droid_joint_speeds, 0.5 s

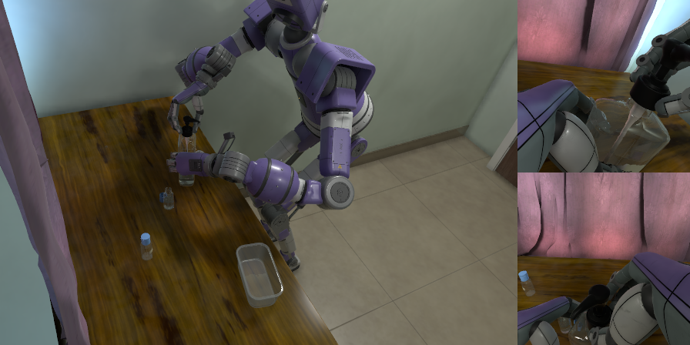R joints 87 14 -55 127 23 -103 96, 481 82 195, 15 52 -84, 98 -22 4, 24, tips 15 28 124, 21 68 125, 4 66 124, -12 63 122. L joints 50 45 -20 112 85 -53 30, 489 96 104, -19 -80 -57, -97 24 0, 45, tips 14 -14 124, 21 -73 125, 4 -75 125, -13 -75 121. Torso joints 330. Camera 836 1012 958, -41 -61 -67, -88 46 12

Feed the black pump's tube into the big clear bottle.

[0.13, -0.04, -0.16, -0.02, -0.05, -0.17, 0.33, 0.90, 0.001, -0.007, 0.003, 0.000, 0.005, 0.002, 0.000, 0.000, 0.000, 0.000, 0.000, 0.000, 0.00, 0.00, 0.00, 0.00, 0.00, 0.00, 0.00, 0.69, 0.000, 0.000, 0.000, 0.000, 0.000, 0.000, 0.000, 0.000, 0.000, 0.000, 0.000, 0.000, -0.002]
